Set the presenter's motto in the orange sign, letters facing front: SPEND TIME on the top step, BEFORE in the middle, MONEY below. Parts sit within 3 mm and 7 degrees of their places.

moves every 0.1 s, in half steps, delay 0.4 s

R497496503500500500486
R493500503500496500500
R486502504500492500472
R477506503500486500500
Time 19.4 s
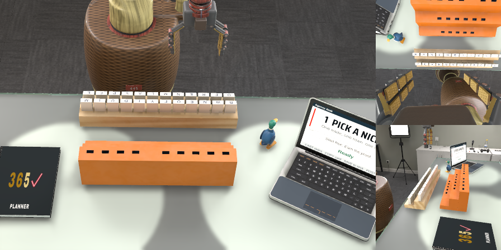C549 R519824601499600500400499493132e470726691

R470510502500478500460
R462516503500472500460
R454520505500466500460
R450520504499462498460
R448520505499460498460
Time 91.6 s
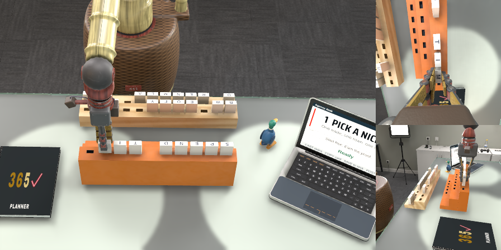C549 R453850533499600500502500400015e459750635

R499496503
hold
hold
R500496504498500501510
R499496503498500501506
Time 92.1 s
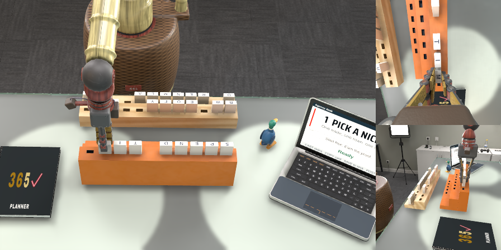C549 R453851533499600500502500400015e459751634

hold
R499496503
hold
hold
hold
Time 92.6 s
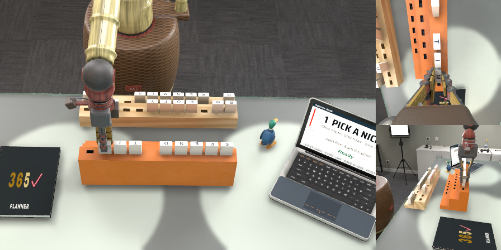C549 R453851533499600500502500400015e459750635

hold
R499488503500500500507
R499474503
R499458507
R498448516
R493440529
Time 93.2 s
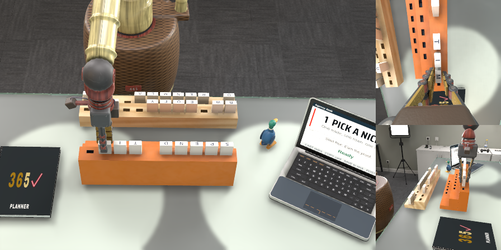C549 R453851533498600500502500400021e459750635

R489436544
R482442560
R477458578
R474480590502500499500
R471498598
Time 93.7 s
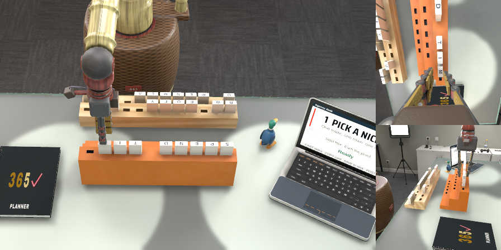C549 R452839537498600499502499400028e459744642

R471512600
R470524600
R471532600
R471540598
R472544597
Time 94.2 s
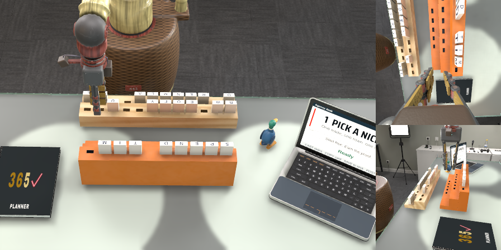C549 R447833556499600499502499400028e458736658

R472546597
R473548593
R474554586
R479554572
R484550557
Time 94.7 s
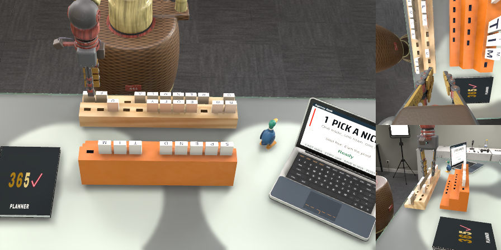C549 R439843584499600499502499400028e458730681

R489540540
R493532525
R497520512
R498508505
hold
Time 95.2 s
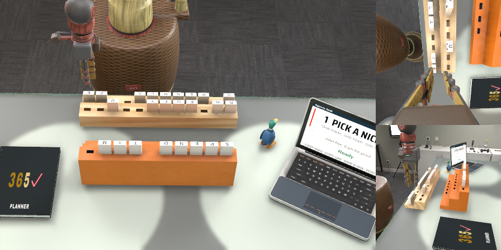C549 R434856602499600499502499400028e458730688

hold
R500506504
R500518504
R499532503
R498540501
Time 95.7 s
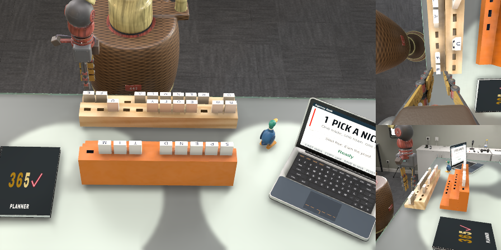C549 R433861605499600500502500400028e458731687

R499544503
R499544503498502501495
R499534503
R502524504500500500480
R501512502
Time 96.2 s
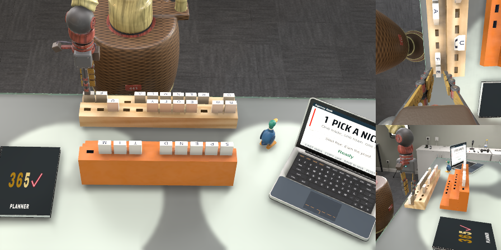C549 R433869605499600500502500400028e457732683

hold
R499498503
R499498503
hold
hold
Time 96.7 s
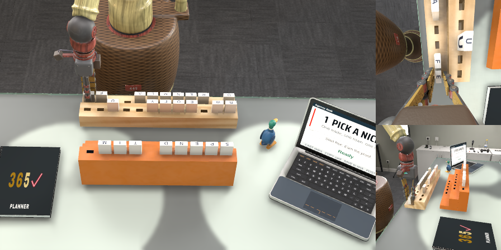C549 R433877605499600500501500400016e455735678

hold
hold
hold
hold
R501500502
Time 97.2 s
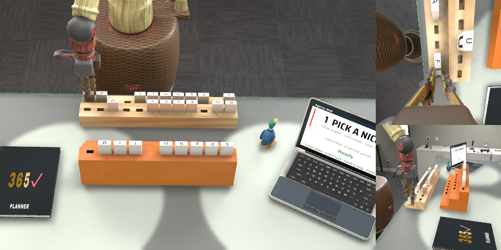C549 R433877605499600500501500400015e455735678

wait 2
R501484502
R501466502
R501444502
R502430499
R504418485
R506414469
R508418448
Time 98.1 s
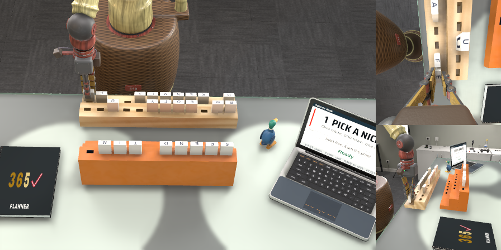C549 R433871605499600500501500400015e456733682

R508430433
R510440417
R513448405
R515452400
R513454400
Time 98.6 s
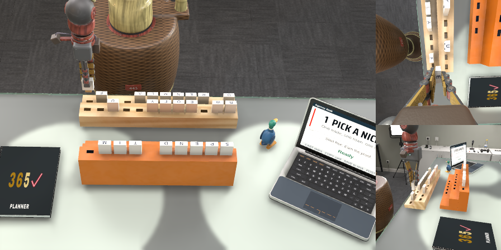C549 R435851595498600500501500400015e458730684

R513458400497500499500
R513466400
R514478398
R514490396
R512508403
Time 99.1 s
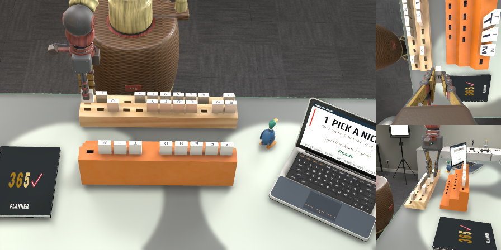C549 R438840571499600501501501400015e456733670

R510524413
R509532431
R506530449
R504526470
R503522486
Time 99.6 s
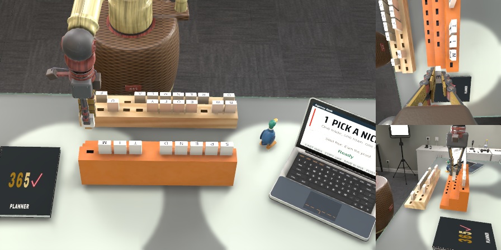C549 R441838544499600501501501400015e455741648

R500512496
hold
hold
hold
R502506504
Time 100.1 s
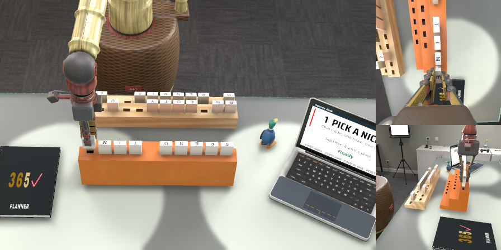C549 R442845533499600500501500400015e455749636

R502516504
R502520504
R501518502
R501520502
R501522502
R501518502
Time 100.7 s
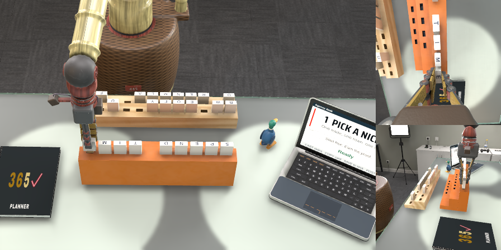C549 R442849533499600500501500400015e455750635

R501512502
R501504502
R501498502
R500496504
hold
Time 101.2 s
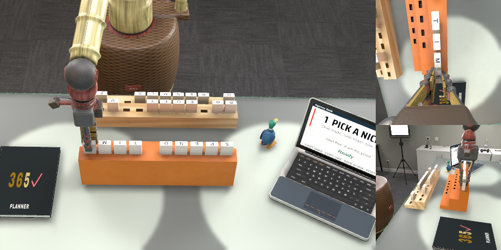C549 R442851533499600500501500400015e455751634

R500496504
hold
hold
hold
hold
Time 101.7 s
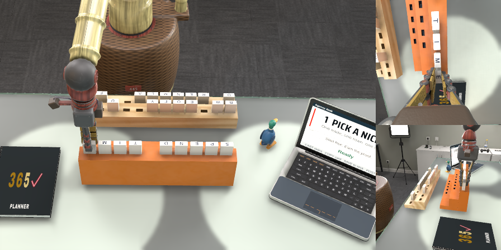C549 R442851533499600500501500400015e455751634

R500494504
hold
hold
R502494504500500500510
R502494504500500500506
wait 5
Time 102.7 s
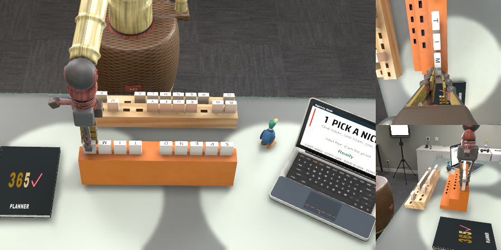C549 R442851533499600499501499400017e455750635

R499498503
R500488504500500500507
R500472504
R504456505
R513450510
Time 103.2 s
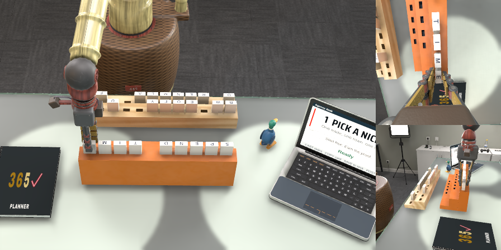C549 R442850533499600500501500400021e455751635

R527448517
R542450525
R557462536
R575480546
R589500553
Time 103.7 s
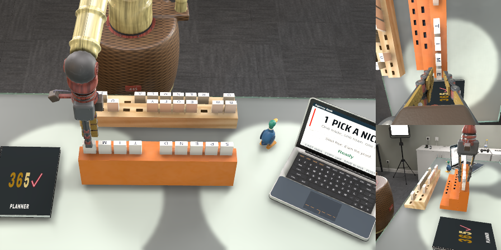C549 R443843534499600500501500400028e455748637

R596510556
R599516557
R599518557
R597516558
R597516558
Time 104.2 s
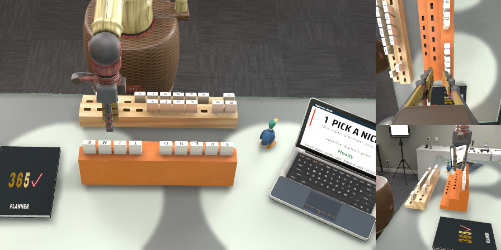C549 R460837543499600499501499400028e462742647

R596516561
R597518558
R597518558
R597518558
R597516558
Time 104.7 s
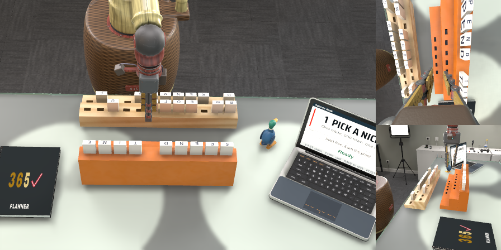C549 R489842559498600499501499400028e472737658

R595516559
R597516558
R597518558
R592522556
R583528551
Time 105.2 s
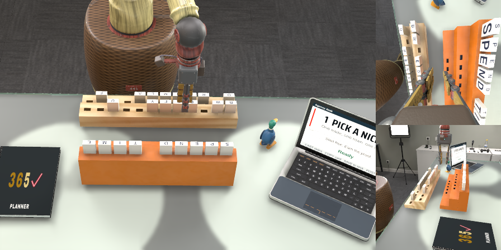C549 R516848573498600499501499400028e480736664

R571532543
R556534534
R539530524
R522524515
R509516507
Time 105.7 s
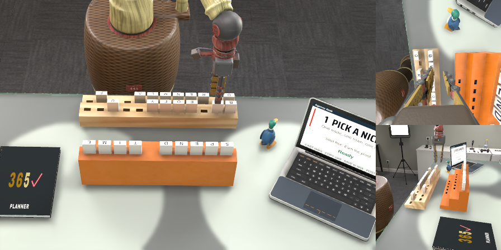C549 R541854587498600499501499400028e489738666

R502506504
hold
R497496503
hold
hold
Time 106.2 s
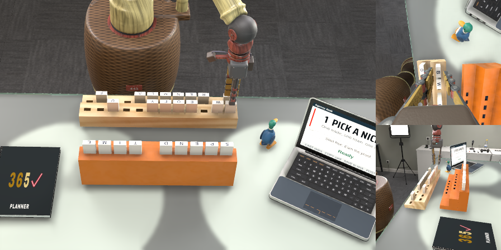C549 R549862591499600499501499400028e493740665

hold
R496496500
hold
hold
hold
R496508502
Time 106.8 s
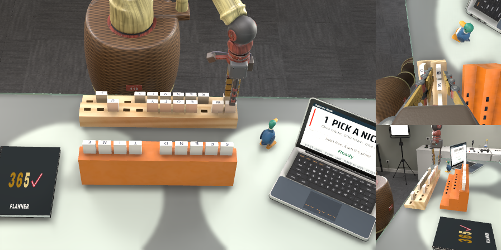C549 R549862592499600499501499400028e493740665

R496518502
R499522503
R499520503500500500495
R497520503
R496518502499500498480
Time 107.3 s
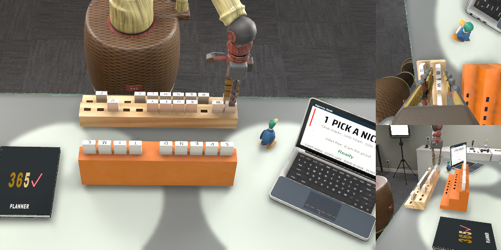C549 R549863591499600499501499400028e493740665

R498510501
R496504502
hold
hold
R497486503
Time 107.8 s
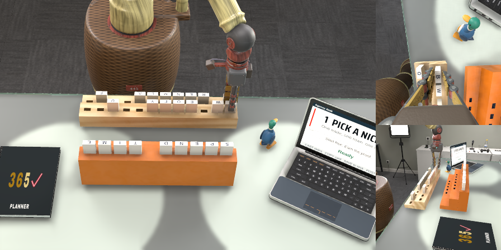C549 R549869591499600499501499400019e495742662

R497468503
R497446503
R496430502
R492418492
R485416480
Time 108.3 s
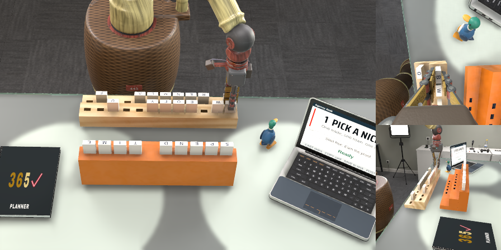C549 R549868591500600499501499400015e495742662

R474422465
R467434453
R456452439
R449472428
R447490423
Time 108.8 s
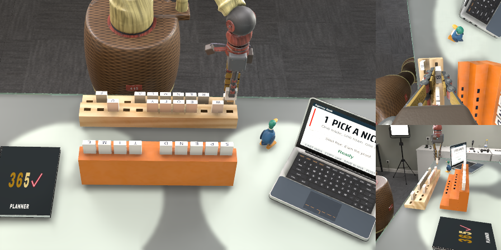C549 R546848587500600499501499400015e489737667

R446504421
R445516419
R444526422
R449536428
R455544437
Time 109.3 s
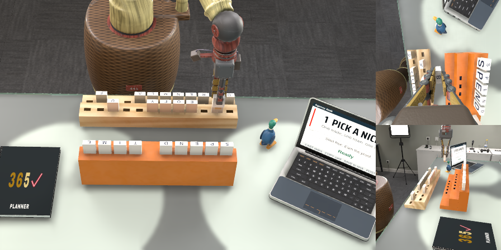C549 R535842570500600500501500400015e487738660

R463542451
R471538464
R481530478
R489524490
R495512498
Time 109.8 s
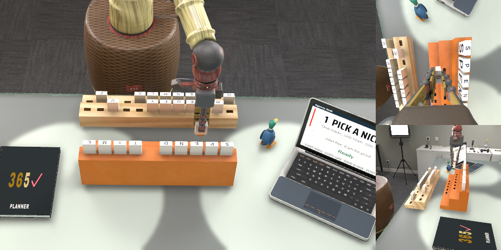C549 R521852550500600500501500400015e486747643

hold
hold
hold
R497506503
R499516503
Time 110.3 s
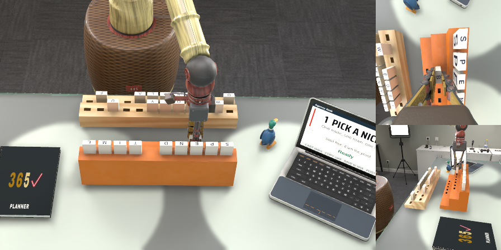C549 R519858546499600499501499400015e486750640

R499520503
R496518502
R497522503
R497524503
R496518502
R496512502
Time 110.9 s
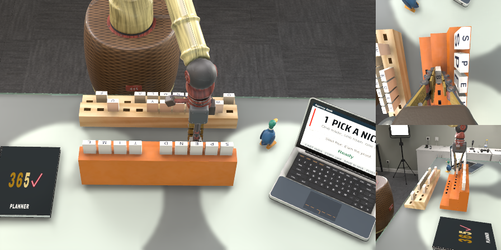C549 R519861546499600500501500400015e486751639

R496506502
R496498502
hold
R497496503
hold
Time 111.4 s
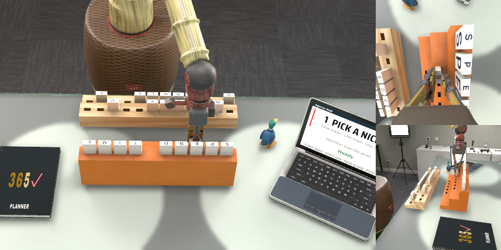C549 R519863546500600499501499400015e486752638

hold
R497496503500500500510
R496496502500500500506
hold
hold
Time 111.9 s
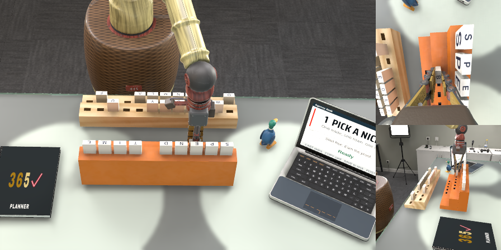C549 R519863546499600500501500400015e486752638

hold
hold
R499488503499500498507
R499474503
R497458508
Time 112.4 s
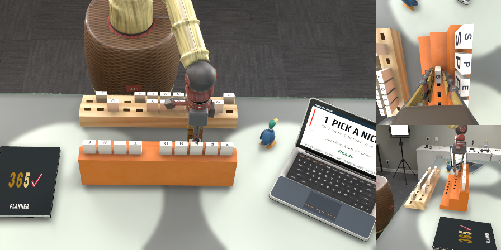C549 R519863546499600500501500400023e486752638

R496450515
R495448528
R495448544
R495460563
R494480581501500502500
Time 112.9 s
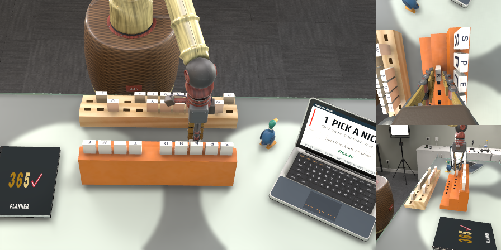C549 R519859546500600499501499400022e485750640

R493498595
R493510604
R493520604
R492530597
R494534581
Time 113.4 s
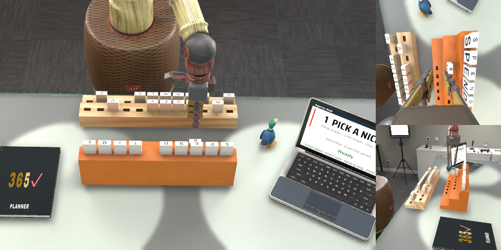C549 R519849559500600499501499400028e483741653

R495534563
R496530545
R495526528
R496518515
hold
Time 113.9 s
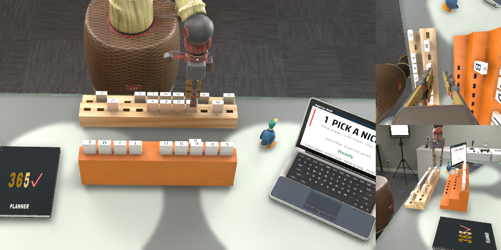C549 R518856586499600499501499400028e478735671

hold
R499496503
hold
hold
R496506502
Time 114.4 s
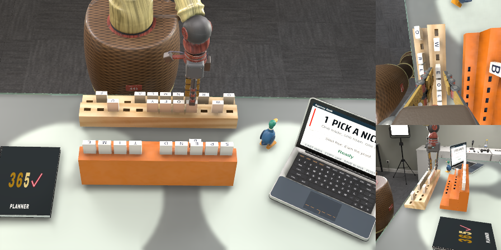C549 R517862591499600499501499400028e478735671

R496516502
R497522503
R499520503500500500495
R499520503
R496520502500500500480
R496514502
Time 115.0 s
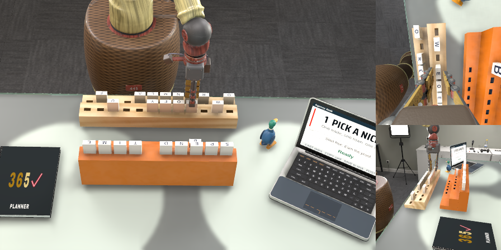C549 R517864591499600500501500400028e479736670

hold
hold
hold
hold
hold
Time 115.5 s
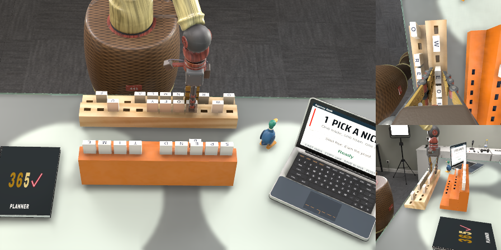C549 R517870591499600500501500400019e480737668

hold
R499484503
R497466503
R497446503
R496434502
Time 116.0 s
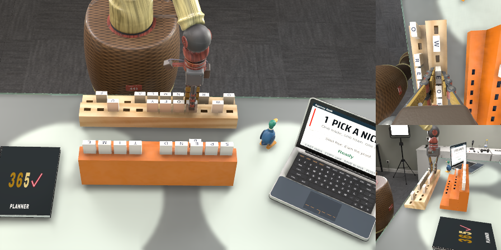C549 R517870591499600500501500400015e480737668

R496420491
R494416476
R491422458
R486434443
R483444427
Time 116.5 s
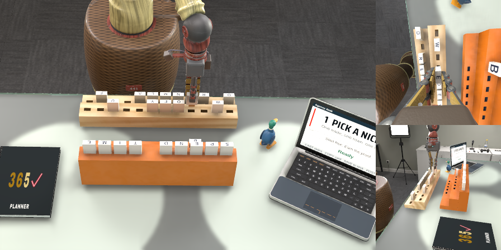C549 R517858591499600500501500400015e478735672

R480454415
R478468409
R479484411
R481502417
R482518423
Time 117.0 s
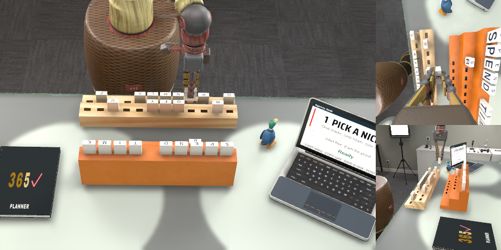C549 R515841576499600500501500400015e477734669

R485544435
R486562447
R489566465
R493558479
R495546493
